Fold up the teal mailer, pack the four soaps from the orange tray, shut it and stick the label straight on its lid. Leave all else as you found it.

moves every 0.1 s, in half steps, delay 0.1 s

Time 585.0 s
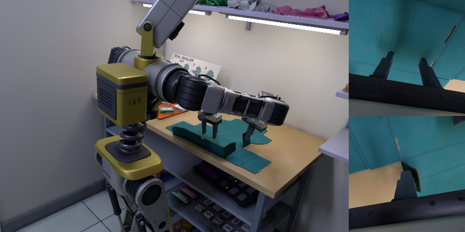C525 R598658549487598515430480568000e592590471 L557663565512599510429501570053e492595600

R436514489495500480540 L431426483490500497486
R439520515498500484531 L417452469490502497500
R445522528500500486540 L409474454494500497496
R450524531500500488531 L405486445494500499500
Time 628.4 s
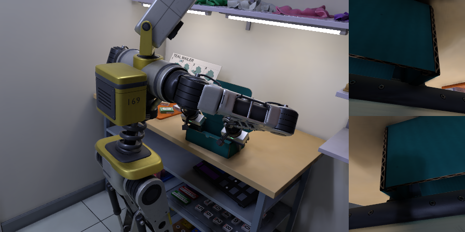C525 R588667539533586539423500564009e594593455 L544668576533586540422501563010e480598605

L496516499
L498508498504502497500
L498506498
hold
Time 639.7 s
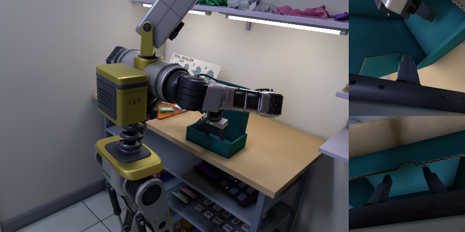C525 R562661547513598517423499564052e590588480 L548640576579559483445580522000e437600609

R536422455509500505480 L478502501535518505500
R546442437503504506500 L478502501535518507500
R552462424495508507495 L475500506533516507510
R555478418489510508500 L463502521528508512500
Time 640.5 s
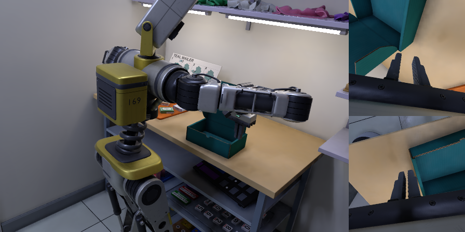C525 R582643518505599511430496572007e595576445 L531640586564577501436553555037e429590610

R555488418485512508493 L422498578496474529515
R547492429489510506500 L422500576494474529500
R535494447490508503500 L420498576494474529516
R520496471 L420498576496474529500
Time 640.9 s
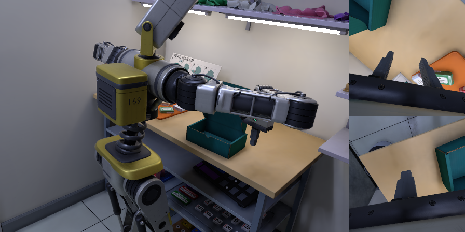C525 R592641501501600502436499577000e592574430 L514639602546588508417540539068e419582607

Re499490496 L422498576496474529515e485486492
L422498576496474531500e482484490
L420496574496474529515
L418496574496474529500
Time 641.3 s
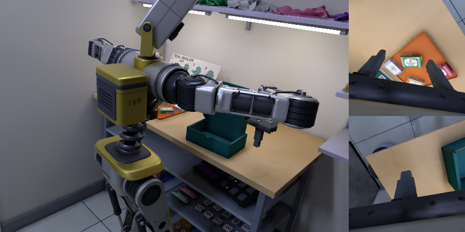C525 R594640499500600500437500578000e591573428 L497638618524596512405521521099e413578604

L421498572496476529509
L434496562497480525500
L450496545497484519500
L473498524497490510500
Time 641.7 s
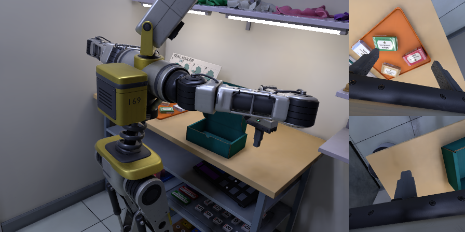C525 R594640499500600500437500578000e591572428 L482638632504599511400503504110e411576603

L491500509501496504500
hold
hold
B500500499
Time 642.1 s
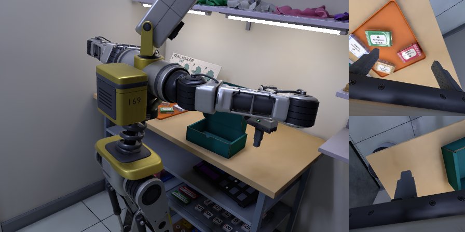C525 R594640499500600500437500578000e591572428 L479637634500599510400500501110e412576603

B500500489
B500500474
L504500499 B500500462
B500500463
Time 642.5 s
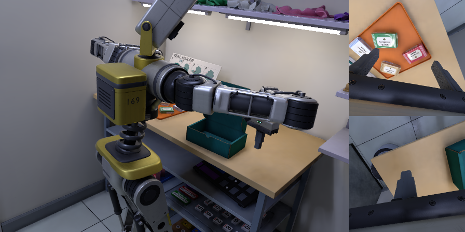C525 R594640494500600500441500581000e589572425 L486637634501599510400500506110e416576606

R500500498 B500500477
L498500500
R498500502 L496500501
L498500500
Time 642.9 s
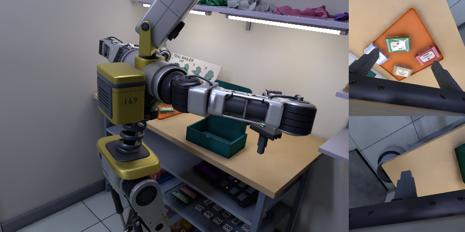C525 R594640487500600500446500584000e584572416 L495637633501599510401500512110e425576610

hold
hold
L491506505500508500496
L482512513500518500490
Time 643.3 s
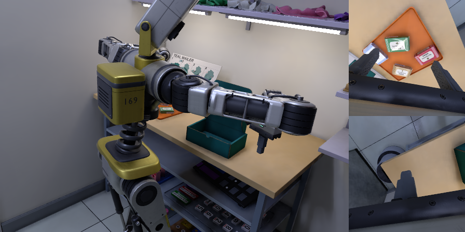C525 R594640487500600500446500584000e584572417 L494637633502599510401500512108e424576610

L473518520502528500500
L469520525502534500493
L463522527502538500500
L463524525502538498494
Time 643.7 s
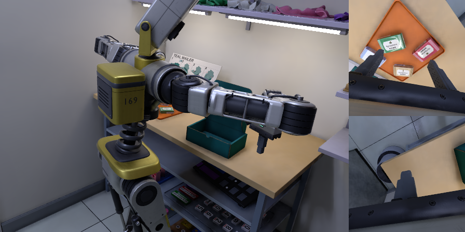C525 R594640487500600500446500584000e584572417 L488641638504599511406500533093e420574608

L465524525502538498500
L465524525502538500493
L463522527502538500500
L465522523502536500496
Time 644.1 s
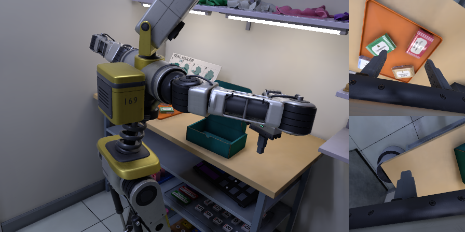C525 R594640487500600500446500584000e584572417 L481646643508599510419500558080e416571605

L471520520502530500500
L478516515502524500500
L487508508
L496502503500504500500
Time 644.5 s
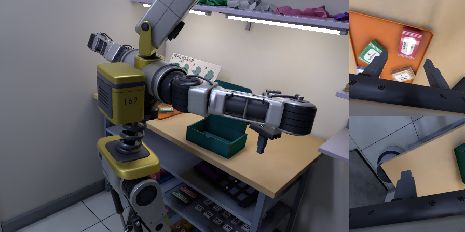C525 R594640487500600500446500584000e584572417 L475650647510599509432500573076e414570604

hold
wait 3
L500498500
hold
hold
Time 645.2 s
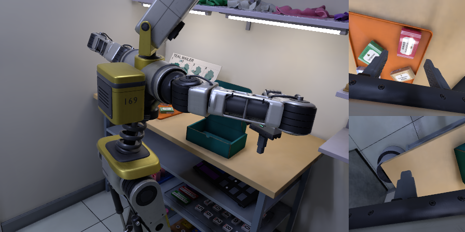C525 R594640487500600500446500584000e584572417 L475650647510599509433500574076e414570603

hold
L498520500
L498542500500502500500
L498556500
L498558500
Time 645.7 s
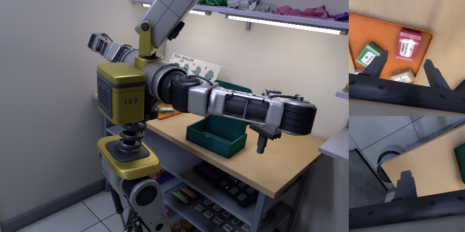C525 R594640487500600500446500584000e584572417 L475654647510599509433500574076e415571604

L500552500
L500544500
L500524500
L500508500
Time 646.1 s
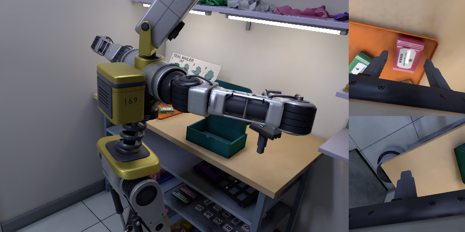C525 R594640487500600500446500584000e584572417 L475665647511599509433500574076e418574606

L500500500
L500500500500500500494
hold
L500500500500500500494
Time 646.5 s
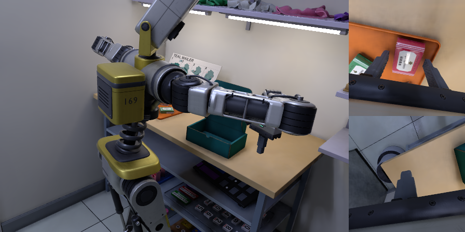C525 R594640487500600500446500584000e584572417 L475666647510599509433500574070e418574607

hold
L500500500500500500494
hold
L500500500500500500494
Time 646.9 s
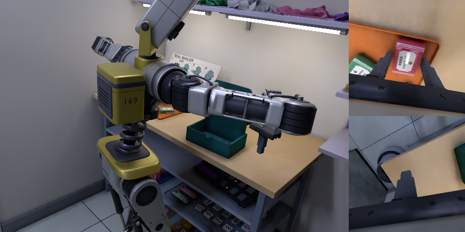C525 R594640487500600500446500584000e584572417 L475666647510599509433500574060e418574607

hold
L500500500500500500494
hold
hold
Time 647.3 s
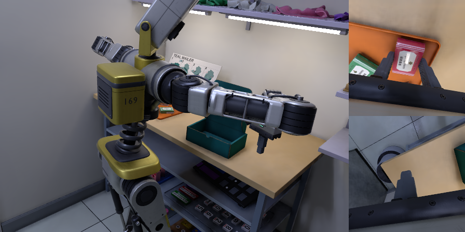C525 R594640487500600500446500584000e584572417 L475666647510599509433500574052e418574607

hold
L500474500500500500494
L502448498
L513430480
L526430456500498500500
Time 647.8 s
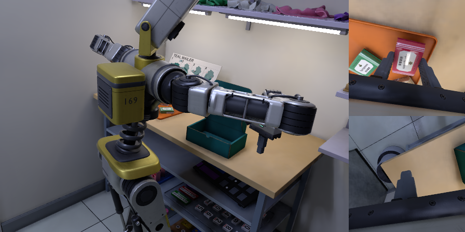C525 R594640487500600500446500584000e584572417 L475659647510599509433500574051e417572606

L541450434
L551474416500498500500
L556488409500496500500
L554488408
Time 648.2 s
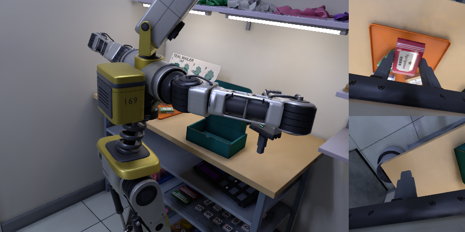C525 R594640487500600500446500584000e584572417 L484650632510599510432499573051e414570604

L554488408498498500500
L554488410498496500500
L556488409
L556488409500496498500
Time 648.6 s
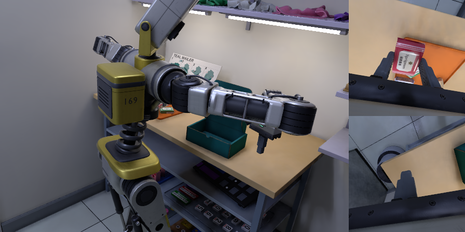C525 R594640487500600500446500584000e584572417 L496648612510599510430500571051e419574607

L556488407e564538527
L556486407500496500500
L556486411
L556490411498496500500
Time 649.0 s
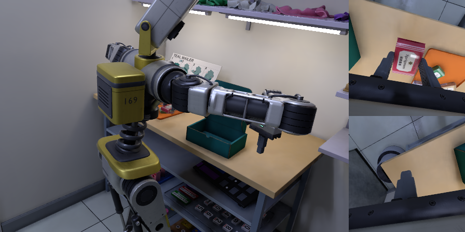C525 R594640487500600500446500584000e584572417 L507645593510599511428500570051e433582613

L560490411
L562492412500498500500
L567494418500496500500e628536490
L571496419
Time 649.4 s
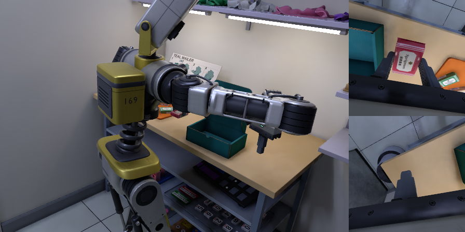C525 R594640487500600500446500584000e584572417 L520643574509599511427500568051e457593615

L574498421498498498500
L576500423500498498500
L578500426500496500500e613496454
L581500430e604486451
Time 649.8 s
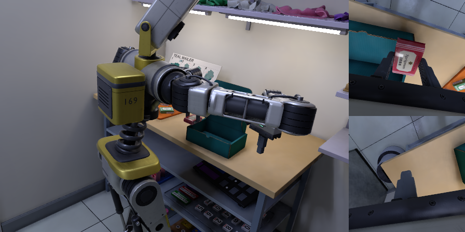C525 R594640487500600500446500584000e584573417 L536643558509599511425500566051e483599609

L584498434500498498500
L582500438500498498500
L572500450500498498500
L556500464498498498500
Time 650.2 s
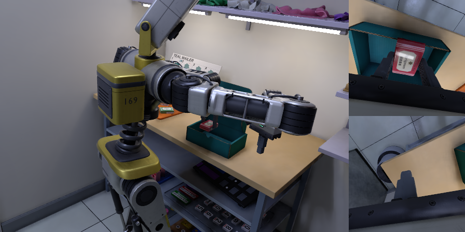C525 R594640487500600500446500584000e584572417 L554643544509599511424499565051e504597597

L530500482
hold
L500500500500500500500
hold
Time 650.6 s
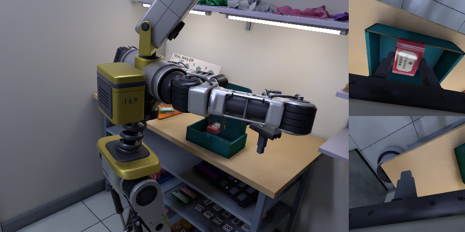C525 R594640487500600500446500584000e584572417 L559643541509599510423501564051e510597591

hold
L524502515
L546510528
L555536533
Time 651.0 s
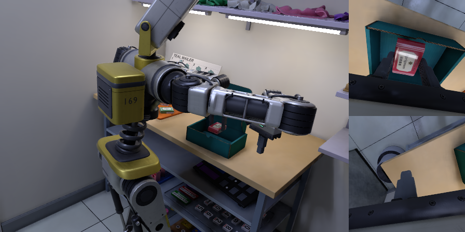C525 R594640487500600500446500584000e584572417 L562643543509599511423500564051e510596591

L549566530
L529584518
L511586507
L500572500
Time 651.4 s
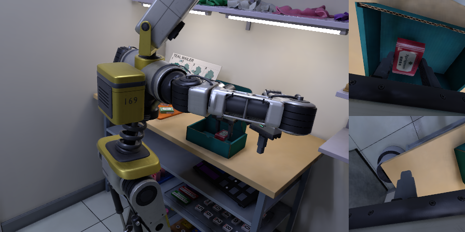C525 R594640487500600500446500584000e584572417 L571657548509599510423500564051e511599589

L498550498500500500513
L500526500
L500508500
hold
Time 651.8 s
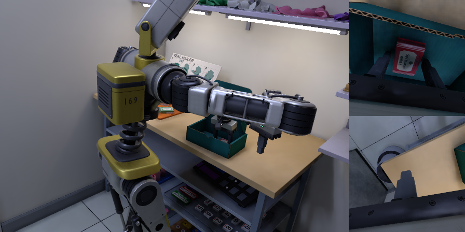C525 R594640487500600500446500584000e584572417 L571666548509599511423500564064e510604587

hold
hold
L500474500
L500444500
L496414501e502470516
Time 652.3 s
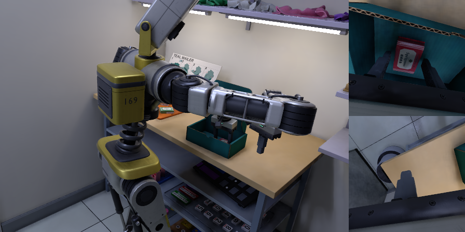C525 R594640487500600500446500584000e584572417 L571663548509599511423500564064e510603587

L484404504500494500505
L453426513500482500500
L424458523498470498504
L407482529496462499500
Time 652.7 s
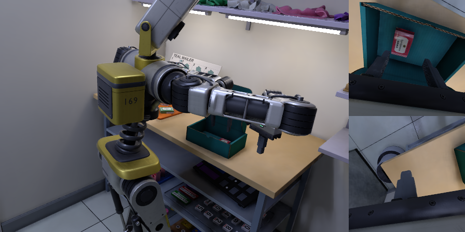C525 R594640487500600500446500584000e584572417 L564646549509599511418501557073e509597592

L403490532496460501500
L406494535498460500500e433490552
L411494541498462500500e428482550
L414496548496462501500
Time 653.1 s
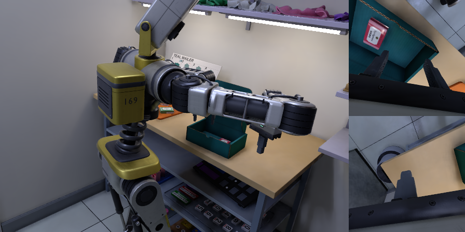C525 R594640487500600500446500584000e584572417 L545643557507599511405503532073e495597603

L419500556496460501503
L429500567496460501500
L440502573496462501500
L451504582498462500500
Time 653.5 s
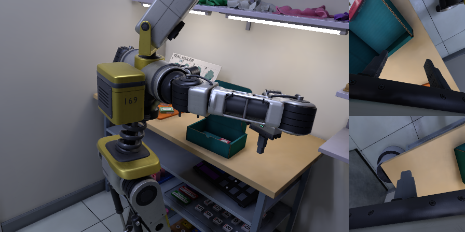C525 R594640487500600500446500584000e584572417 L528643569505599510400504504076e476595612

L462506588498462500500
L469506595498460500500
L469508595496462501500
L471508595496462499500
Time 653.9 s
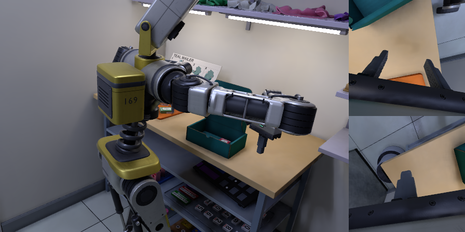C525 R594640487500600500446500584000e584572417 L520644588502600509403504475076e457591616

L473508597498462498500
L473508597498462498500
L473506597498462500500
L471506595498462500500
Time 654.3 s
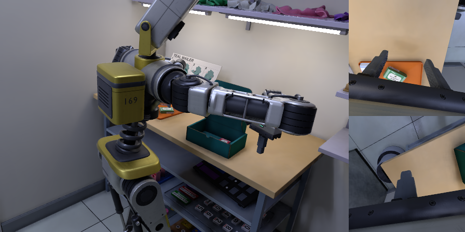C525 R594640487500600500446500584000e584572417 L514646609501600506414504449076e443587615

L471506595498462498500
L471508595498462498500
L473508595498462498500
L473508595498462500500
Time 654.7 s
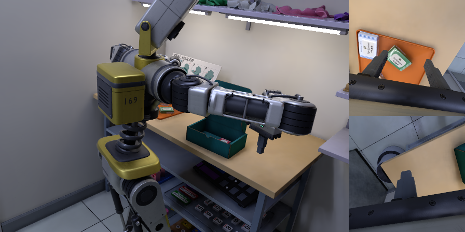C525 R594640487500600500446500584000e584572417 L508647629500600504432503427076e438584614

L473506595498462500500
L473506595498462498500
L473506597500462498500
L473508595500462498500
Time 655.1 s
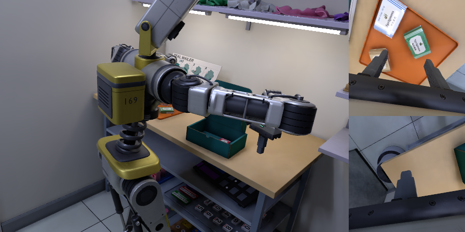C525 R594640487500600500446500584000e584572417 L502649649500600502455501411076e439585614

L473508593498462500500
L477506580498468500500
L484504561500476500500
L493502533502486500500
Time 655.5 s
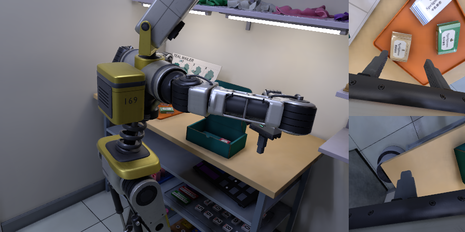C525 R594640487500600500446500584000e584572417 L497650667500600499479499402076e446587616

L497500510
hold
hold
L502520502
